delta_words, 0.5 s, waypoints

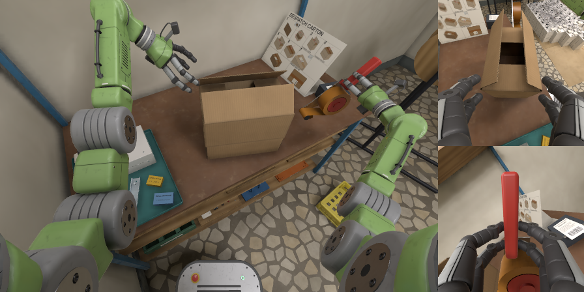R 499 481 629, -20 7 98, 79 60 11, 16, tips 18 -15 147, 18 17 146, -18 16 146, -18 -15 146. L -93 408 571, 66 74 9, 14 0 -99, 105, tips 18 61 146, 18 -60 147, -18 -60 147, -18 60 147. Base. Head 0 55. Camera 784, 0 82 57, 100 0 0

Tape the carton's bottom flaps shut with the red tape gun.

R left 3 up 16 away 15 tipaway 2 cw 4 tipleft 17 close 15t500523489i500467482m500467480r500531483 L right 17 down 19 away 2 tipaway 0 open 2t500500500i500500500m500499500r500501500 B500500500
